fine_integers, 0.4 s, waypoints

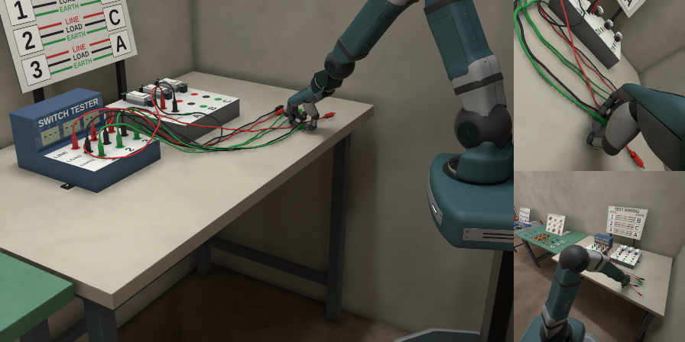R 453 -345 0, -4 -9 -100, 82 -57 2, 7, tips 18 31 107, 18 63 108, 6 44 74. Base. Camera 374 1338 667, 11 -90 -43, -99 -12 -1
45316,-34537,-17,27328,14187,-1225,747,1754,3078,10675,1792,6300,10768,631,4350,7376,0,0,0

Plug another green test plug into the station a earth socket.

45368,-34575,-671,27331,14191,-1223,24,1754,3578,10675,1796,6004,10753,628,4397,7305,0,0,-1
